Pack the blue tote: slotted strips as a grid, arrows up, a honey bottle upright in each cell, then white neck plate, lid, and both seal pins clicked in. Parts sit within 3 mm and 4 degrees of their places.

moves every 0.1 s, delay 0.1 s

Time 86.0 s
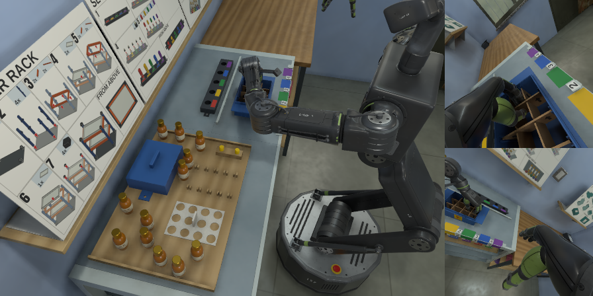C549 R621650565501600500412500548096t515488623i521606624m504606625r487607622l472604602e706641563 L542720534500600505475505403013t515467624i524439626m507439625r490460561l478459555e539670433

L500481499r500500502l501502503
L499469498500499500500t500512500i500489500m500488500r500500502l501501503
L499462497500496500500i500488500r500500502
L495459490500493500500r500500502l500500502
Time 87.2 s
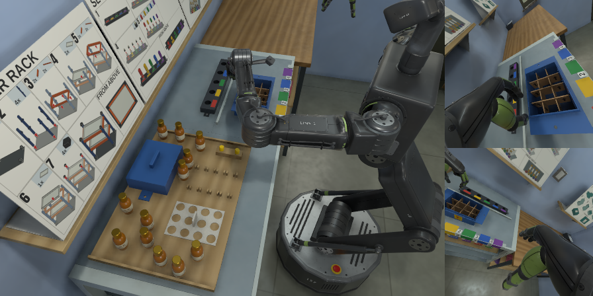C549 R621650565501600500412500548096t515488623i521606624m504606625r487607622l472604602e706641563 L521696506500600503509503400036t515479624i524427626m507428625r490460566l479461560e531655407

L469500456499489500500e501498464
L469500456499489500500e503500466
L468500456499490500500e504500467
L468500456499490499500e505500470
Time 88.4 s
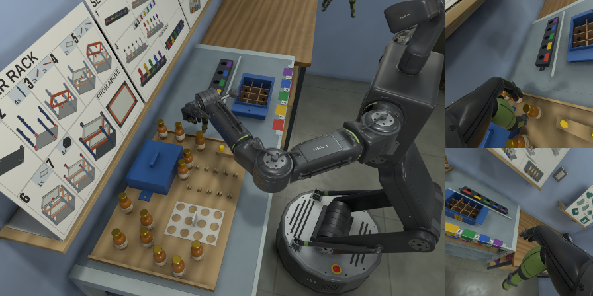C549 R621650565501600500412500548096t515488623i521606624m504606625r487607622l472604602e706641563 L485701456500600500551500414036t515479624i524427626m507428625r490460566l479461560e537656371

L501506499
L501501500
hold
hold
hold
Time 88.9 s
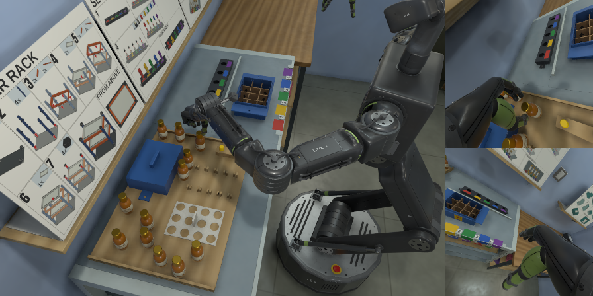C549 R621650565501600500412500548096t515488623i521606624m504606625r487607622l472604602e706641563 L485704456500600500552500414036t515479624i524427626m507428625r490460566l479461560e537657370

L501499499
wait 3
L501507500
L501515500
L500518500499500500500
L500516499
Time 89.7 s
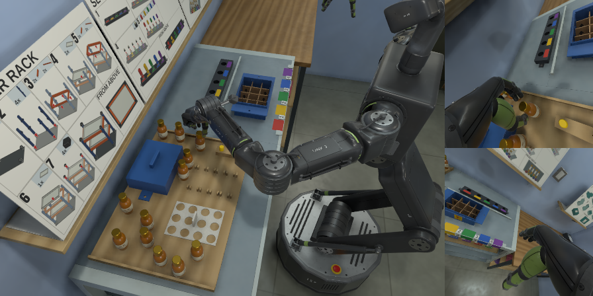C549 R621650565501600500412500548096t515488623i521606624m504606625r487607622l472604602e706641563 L485707456500600500552500414036t515479624i524427626m507428625r490460566l479461560e537658370

L501509499
hold
hold
Lt500495500i500506500m500505500
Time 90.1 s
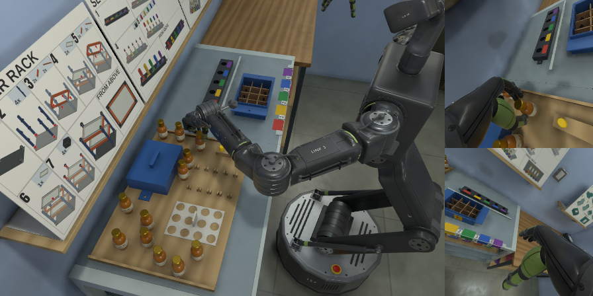C549 R621650565501600500412500548096t515488623i521606624m504606625r487607622l472604602e706641563 L485712456500600500552500414036t515479624i524427626m507428625r490460566l479461560e537660371

hold
Lt500495500i500506500m500505500
Lt500496500i500506500m500505500
Lt500496500m500505500
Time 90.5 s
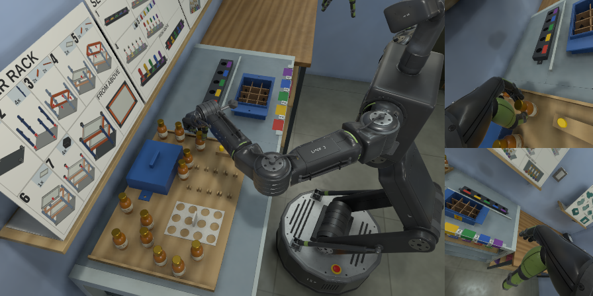C549 R621650565501600500412500548096t515488623i521606624m504606625r487607622l472604602e706641563 L485712456500600500552500414026t515474624i524434626m507432625r490460566l479461560e537660371

Lt500496500
Lt500498499i500502499m500501499
Lt501491497i499506498m499504498r500499498l500500498
Lt501484495i499509497m499508497r500500497l501500497
Lt502481494i498510497m499509496
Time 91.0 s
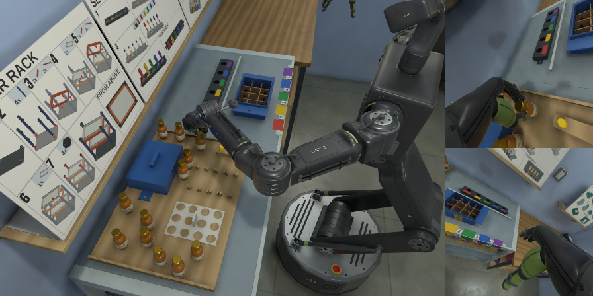C549 R621650565501600500412500548096t515488623i521606624m504606625r487607622l472604602e706641563 L485712456500600499552500414019t515471624i524438625m506436625r490460565l478461559e537660371

Lt501484495i498509497m500508497r500500497l501499497
Lt501488497i499506498m500506498r500500497
Lt501489497m500505498l500500498
Lr500500497l500500498
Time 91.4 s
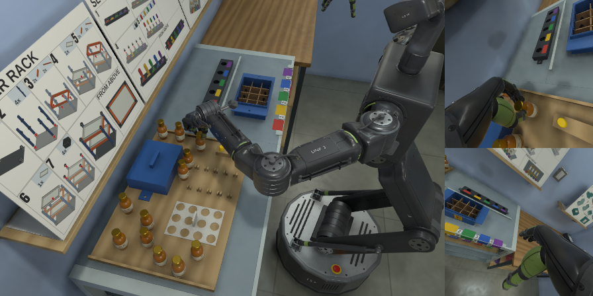C549 R621650565501600500412500548096t515488623i521606624m504606625r487607622l472604602e706641563 L485712456500600499552500414017t515470624i524439625m506436625r490460561l479460555e537660371

Lt501490497i499505498m500505498l500500498
Lt500491498r500499497l500499498
L500498500t500492498i499504499m500504499l500499498
Lm500504498r500499498
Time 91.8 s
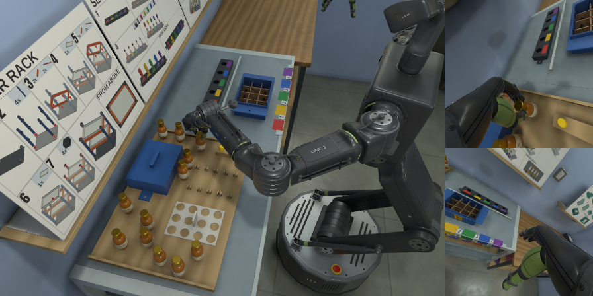C549 R621650565501600500412500548096t515488623i521606624m504606625r487607622l472604602e706641563 L485712456500600499552500414018t515470624i524439625m506436625r490459558l479459552e537660371

Lt501491498
Lt501490498i499506499m500506498r499499499l500499499
hold
L501491499r499499499
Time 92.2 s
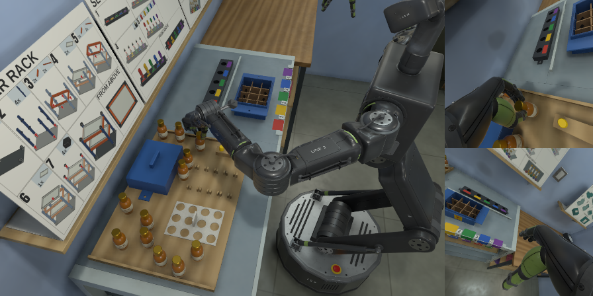C549 R621650565501600500412500548096t515488623i521606624m504606625r487607622l472604602e706641563 L485712456500600500552500414018t515470624i524439626m506436625r490458557l478459551e537660371

L501478499t500492498m500505499r500499499
L501462499t500493499i499504499m500503499
L501450499t500494499i499503499r500499500
L506447503t500495499r500500501l501501501e499478503
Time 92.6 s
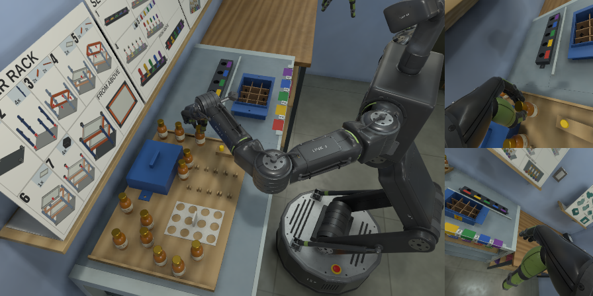C549 R621650565501600500412500548096t515488623i521606624m504606625r487607622l472604602e706641563 L485698456500600500552500414018t514471625i524439626m506436625r490458556l478458551e537655371

L516451512t501496499i500502499m500502499r500500502l501501502
L528464521499500500500t501497499r500501502
L538479529i500501499m500501499r500501503l500501502
L543490532t500497499r500501503l500501502
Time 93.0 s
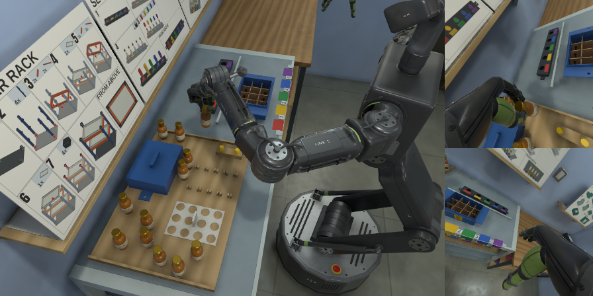C549 R621650565501600500412500548096t515488623i521606624m504606625r487607622l472604602e706641563 L493683462500600499552499415019t515472624i524439625m506436625r490458558l479459553e536649373

L544496534t500495498i499502499m500502499
L544498533t500491498i499505499m500504499r500499500e495490521
L545499533499500500500t501487497i499507499m500506498r500499498l500499498
L545498534t501483496i499509498m500508497l501499498
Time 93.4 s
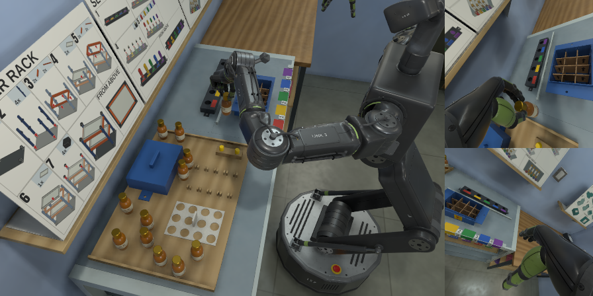C549 R621650565501600500412501548096t515488623i521606624m504606625r487607622l472604602e706641563 L512682477499600499552499415018t515471624i524439625m506436625r490458560l478460555e534646381

L545499534t501485496r500499497l501499498
L544499533t501488497i499507498m500507498l500499498
L544499533t501491497i499505498m500505498r500499498
L544501532t501494499i499504499m500504499e501492542
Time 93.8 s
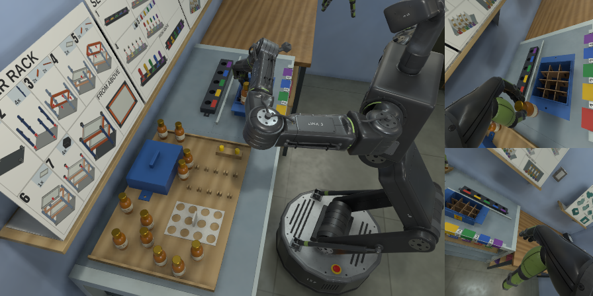C549 R621650565501600500412501548096t515488623i521606624m504606625r487607622l472604602e706641563 L533682495499600498552499415017t514470624i524439626m506436625r490457557l478458551e532643399

L542506531500500500500t501496499i499503499l500500501e503493542
L532512523t501496499m500503499r500501502l501501502
L518517512t501497499i499502499m500502499r500501503l501501503
L506516503r500502504l501501503
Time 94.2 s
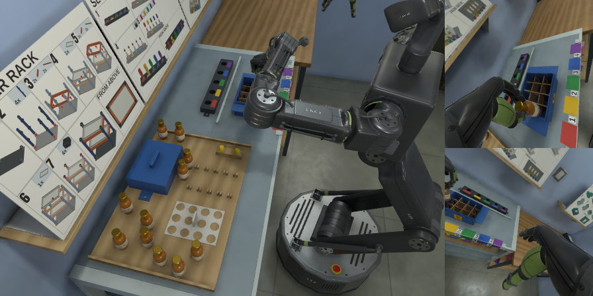C549 R621650565501600500412500548096t515488623i521606624m504606625r487607622l472604602e706641563 L546686505499600498552499415019t515472624i524439626m506436625r490458558l478459552e533641411

L501508499t500497500i500501500l500501503
L500501498t500494499i500502500m500503499r500501502
Lt500492498i499504499m500504499r499500500l501500500
Lt500493498m500503499r500499499l500499499
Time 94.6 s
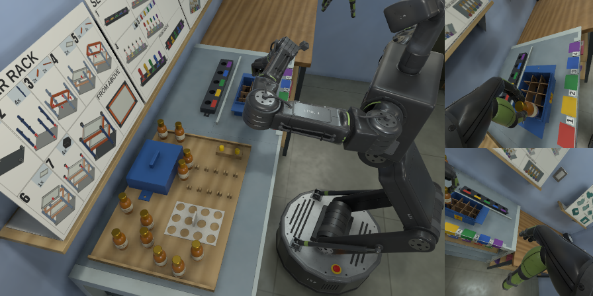C549 R621650565501600500412500548096t515488623i521606624m504606625r487607622l472604602e706641563 L546690505499600498552499415019t515472625i524439626m507436625r490459561l478460556e532644413

Lt500495499i499503499
Lt501496499i500502499m500502499
Lt501497499r500501501l501501501
hold
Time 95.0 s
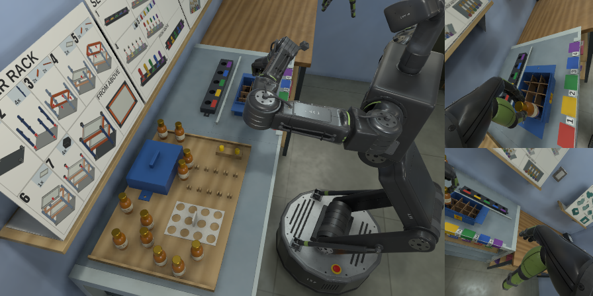C549 R621650565501600500412500548096t515488623i521606624m504606625r487607622l472604602e706641563 L546690506499600498552499415019t515472624i524439626m507436625r490458560l478459555e532644413

L500499498r500501502
Lt501492499i499503500m500504499r499500500
L500499498t501489498i499504499m500505498r500499498l500499498
Li499505498
